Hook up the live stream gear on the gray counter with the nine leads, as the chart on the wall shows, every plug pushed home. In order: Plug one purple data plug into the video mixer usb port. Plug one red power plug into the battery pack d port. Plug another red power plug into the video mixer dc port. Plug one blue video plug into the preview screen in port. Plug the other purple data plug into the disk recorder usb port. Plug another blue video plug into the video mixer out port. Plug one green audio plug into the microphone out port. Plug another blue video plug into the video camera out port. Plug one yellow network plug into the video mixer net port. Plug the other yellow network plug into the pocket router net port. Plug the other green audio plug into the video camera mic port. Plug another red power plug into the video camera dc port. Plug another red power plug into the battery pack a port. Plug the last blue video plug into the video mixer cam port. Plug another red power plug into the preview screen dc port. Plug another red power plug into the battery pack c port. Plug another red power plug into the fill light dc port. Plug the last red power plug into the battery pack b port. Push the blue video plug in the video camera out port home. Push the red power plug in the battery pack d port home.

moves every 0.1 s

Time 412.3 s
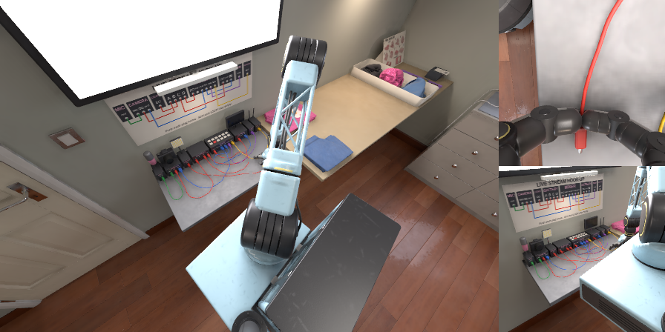C554 R532745421495600507442491581000t500488657i530615665m500509659r470614666e540564391

Ri500492505m500494497r500493505
Rt500504498i500492505
Rt500505498i500492505m500492496r500497502
Ri500509493r500505496
Ri500510493r500507495
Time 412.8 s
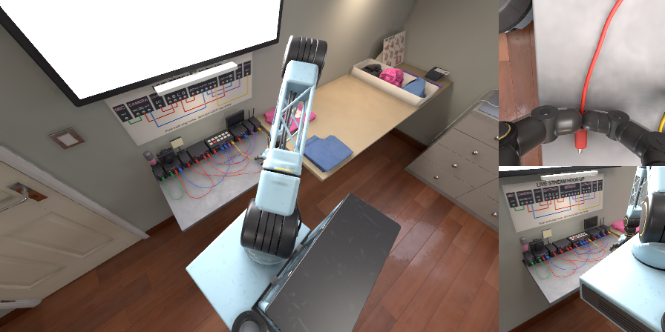C554 R532745421495600508442491581000t500488657i530610668m500509659r470611668e540564391

Rr500508494
Ri500508494r500508493
Ri500506495r500507494
Ri500505496r500508493
Rr500507495
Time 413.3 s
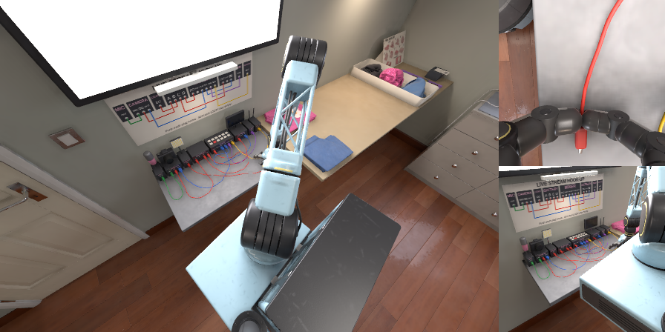C554 R532745421495600508442491581000t500488657i530621659m500509659r470622659e540564391

hold
hold
hold
R493487499
R484473499
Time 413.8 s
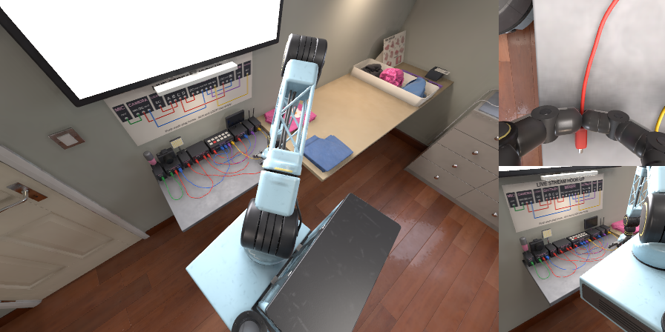C555 R530743421495600507442491581000t500488657i530622659m500509659r470624658e539563390

R471463500500496500500
R461465500500492500500
R453472501499484499500
R448479501499478499500
R446486501500472499500
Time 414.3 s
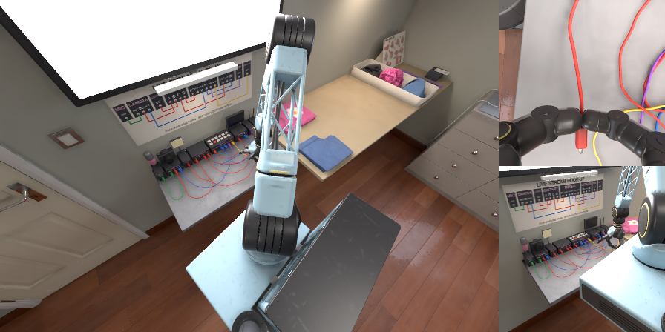C554 R509728421495600506424492564000t500488657i530622659m500509660r470624658e526550384

R447491502500470499500
R449495502500470499500
R450498502500470500500
R452500501501470500500
R453501501501470500500
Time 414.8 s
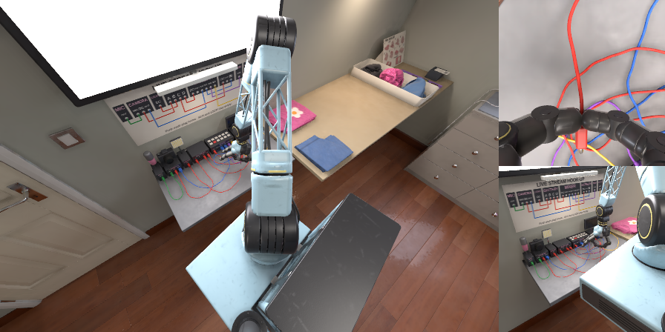C554 R483726422494600504402493516000t500488657i530622659m500509660r470624658e513550385

R453501500501470500500
R452501500501470500500
R451502500501470500500
R449503500501470500500
R447504500501471501500
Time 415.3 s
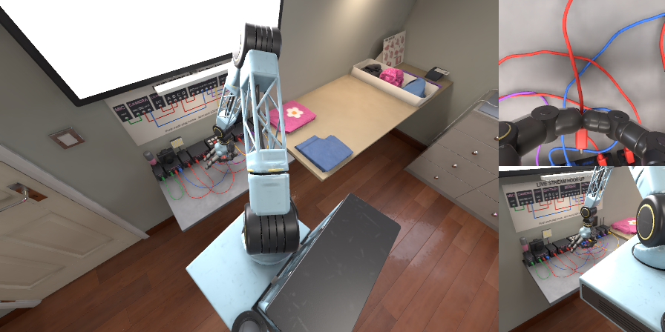C554 R459727422493600502407494464000t500488657i530622659m500509660r470624658e504554388

R446506500501473501500
R446509501501478501500
R448512503501483500500
R453516504501491500500
R459519505
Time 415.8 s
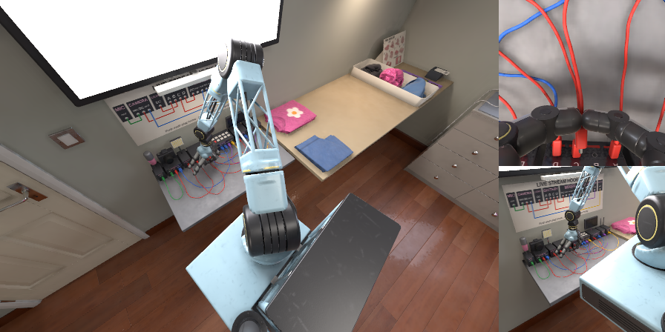C554 R433733423493600500422495438000t500488657i530622659m500509660r470624658e492565392

R468521506
R477519507
R488512505
R496505501
hold
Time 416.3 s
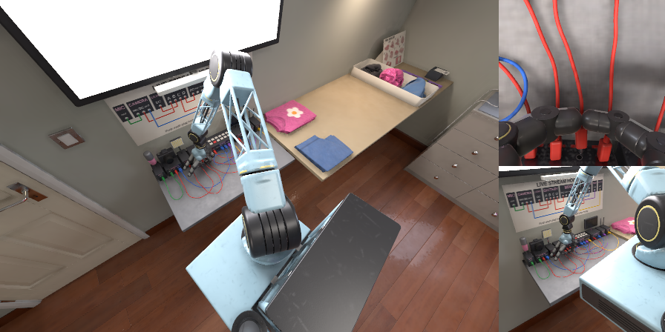C554 R425740425493600501422495438000t500488657i530622659m500509660r470624658e484573395

hold
R500500500500499500500
hold
hold
R499501504
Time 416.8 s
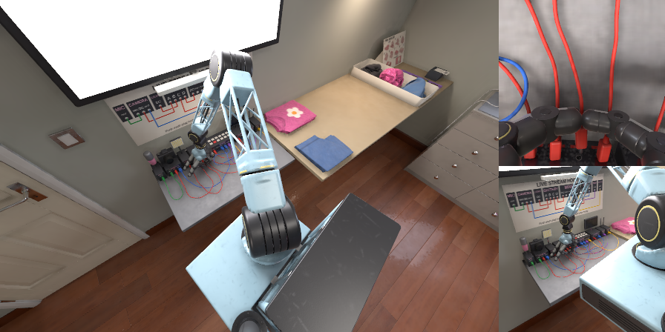C554 R425740425493600501422495437000t500488657i530622659m500509660r470624658e484573395

R497501507
R495501509
R494500508
R496500505
R498501503
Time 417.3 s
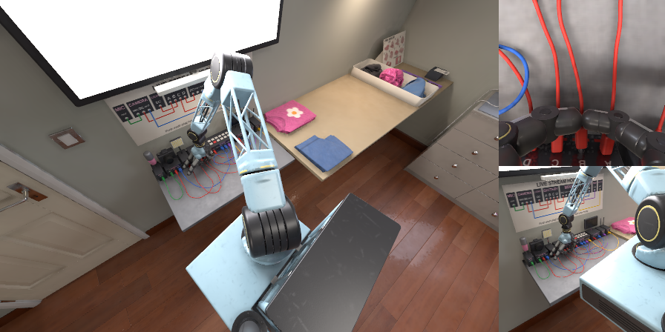C554 R423740428493600501422495438000t500488657i530622659m500509660r470624658e484575396

Ri500502499r500503497
hold
R498500502500499500500i500502498
Ri500502498r500503497
hold
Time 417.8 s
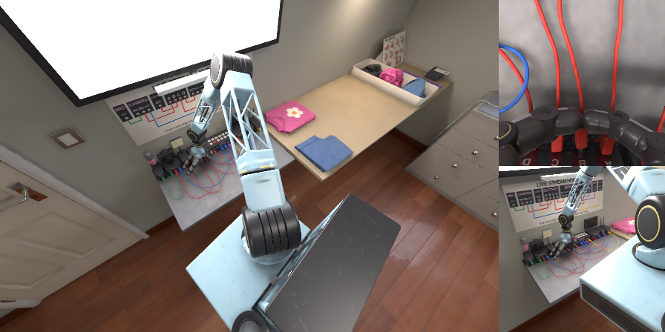C554 R423740428493600501422495437000t500488657i530625656m500509660r470625657e484575396

hold
R497500503
R495499504
R493498505
R492497506
R492497506
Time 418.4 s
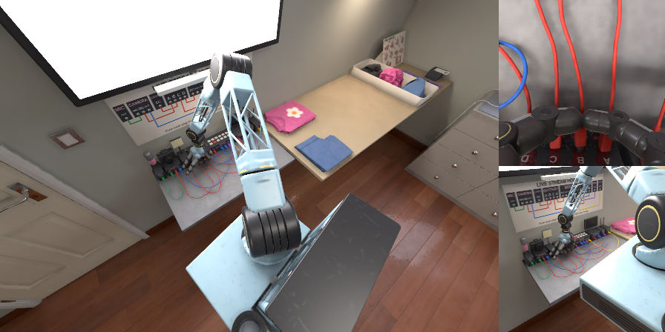C554 R422740429493600500422495437000t500488658i530626656m500509660r470625657e484576396

R493498506r500503497
R494499506
R493499507
R493499508r500503497
R493499508t500504497
R493499508
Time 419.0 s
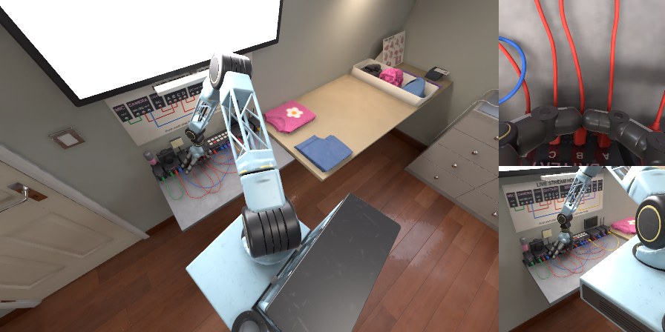C554 R421739430493600501422495438000t500488658i530626656m500510660r470626655e483576396

hold
hold
R497500503
R500499500
R501499498
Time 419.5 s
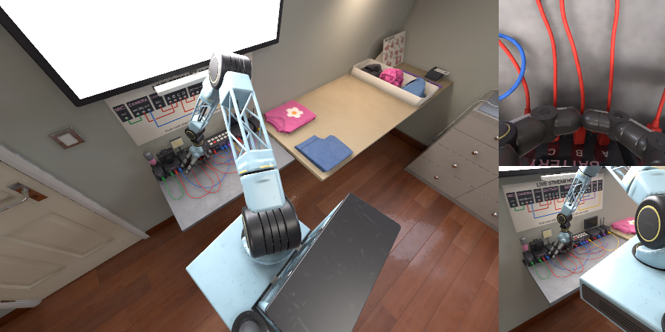C554 R421739429493600501422495438000t500487658i530626656m500509660r470627655e483575396

R502499497
hold
hold
hold
Rt500497500i500499501m500505500r500498501
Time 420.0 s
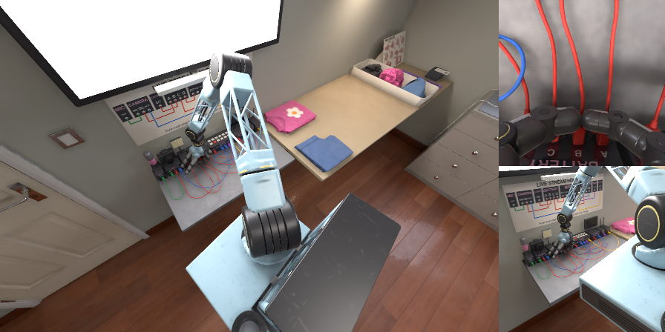C555 R421739429493600501422495437000t500487658i530626656m500509660r470627655e484575395

Rt500492500m500510500
Rt500491500m500511500r500499500
Rt500494500m500506501r500504496
Rt500498500m500501500r500505496
hold
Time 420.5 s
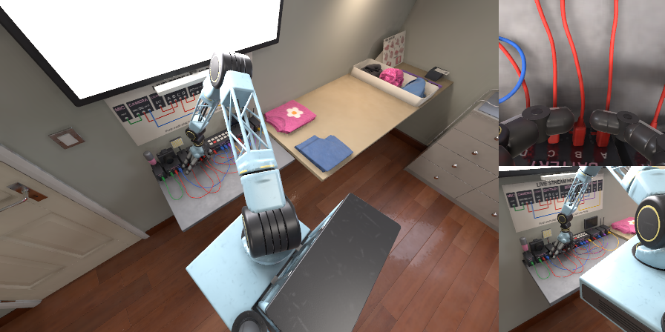C554 R422739429493600501422495437015t500480657i530625657m500518660r470623659e484575396

hold
R501499499m500499500r500501499
R502496498t500501500
R502491497
R503486496
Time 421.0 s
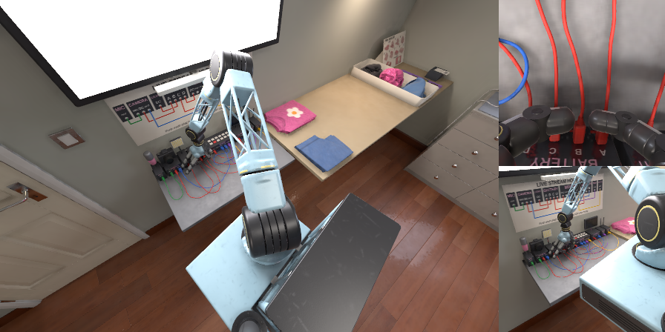C554 R422736428493600501422495437013t500481657i530625657m500517660r470625657e484573395

R504483494
R504485495
R501491497
hold
hold
